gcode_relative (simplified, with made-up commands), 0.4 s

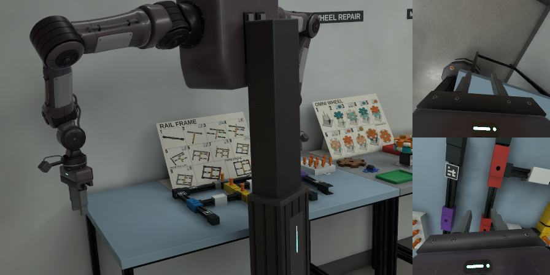R 110 -448 71, 0 0 -100, 18 98 0, 44. L 300 395 152, 0 0 -100, 98 -17 0, 44. Base. Camera -786 1098 602, 63 -74 -21, -77 -64 -6

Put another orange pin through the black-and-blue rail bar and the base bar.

T1 G91 G1 X6.0 Y-58.4 Z6.4 A0.0 B0.0 C31.5 S44.0
T2 G91 G1 X0.1 Y-0.3 Z0.1
